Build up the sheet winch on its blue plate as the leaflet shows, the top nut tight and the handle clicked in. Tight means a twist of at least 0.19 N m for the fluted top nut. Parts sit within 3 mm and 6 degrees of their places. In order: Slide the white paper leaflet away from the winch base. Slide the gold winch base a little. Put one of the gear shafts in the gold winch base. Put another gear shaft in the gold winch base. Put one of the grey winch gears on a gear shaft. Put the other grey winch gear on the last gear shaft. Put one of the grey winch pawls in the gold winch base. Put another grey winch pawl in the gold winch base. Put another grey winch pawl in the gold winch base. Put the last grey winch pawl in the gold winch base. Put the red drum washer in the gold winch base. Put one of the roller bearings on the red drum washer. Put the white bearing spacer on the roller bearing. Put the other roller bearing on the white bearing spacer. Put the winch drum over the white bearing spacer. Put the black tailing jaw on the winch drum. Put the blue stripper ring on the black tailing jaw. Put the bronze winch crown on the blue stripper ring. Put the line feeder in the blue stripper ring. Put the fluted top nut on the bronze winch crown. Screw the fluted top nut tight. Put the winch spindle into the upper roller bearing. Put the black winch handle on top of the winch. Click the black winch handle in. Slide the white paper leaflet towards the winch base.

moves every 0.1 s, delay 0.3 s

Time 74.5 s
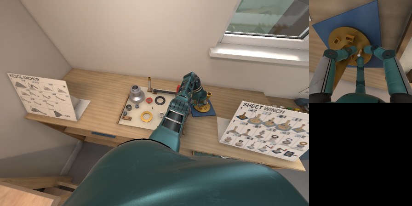C556 R580662361525597502428517567021t500481653i516509653m484509653e524605312

R486483499
R490489499
hold
hold
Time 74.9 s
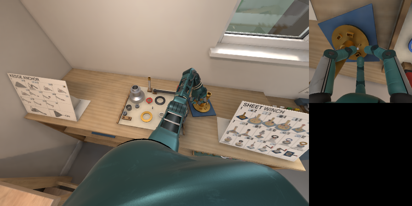C556 R575654361525597502428517567021t500481653i516509653m484509653e522609311

R500500500
hold
R495498501500498500500t500495500i505503500m495503500
R488495502500495500500t500489500i510506500m490506500
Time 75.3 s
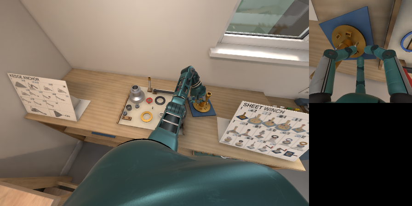C556 R574652360525597501428517567021t500481653i516509653m484509653e521609311

R477495502500491499500t500488500i511506500m489506500
R467495501499487499500
R458496498499484498500t500496500
R451495496499482498500
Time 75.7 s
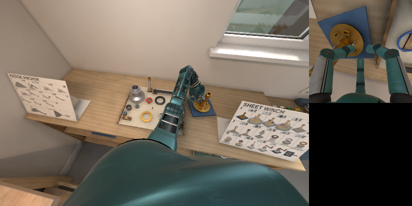C556 R569651361525597503423518562040t500471653i524514652m476514652e518612310

R446497494499481499500
R444498493499482499500
R444500493500482500500
R445501495500482501500
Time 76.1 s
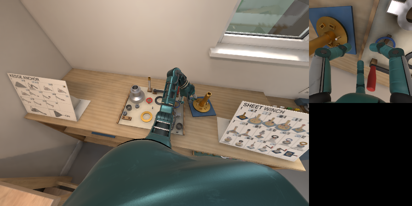C556 R550649360526596509411520541048t500467653i528516653m472516653e506624303

R445502498499483501500
R445504500499484502500
R445505500500485502500
R445507500500485503500
